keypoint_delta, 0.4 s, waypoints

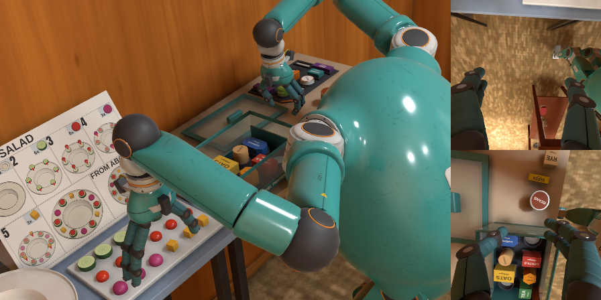R 63 813 1429, 12 98 18, 83 0 -56, 60, tips 0 -39 145, 12 38 147, -12 38 147. L -190 706 777, 1 100 0, 67 0 74, 126, tips 0 75 145, 12 -74 147, -12 -74 147. Base. Camera 960, -6 55 83, 99 12 0

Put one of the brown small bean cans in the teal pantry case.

R550542529520501509498500470t500500500i500500500m500500500 L500500500500500500500500500 B500500500
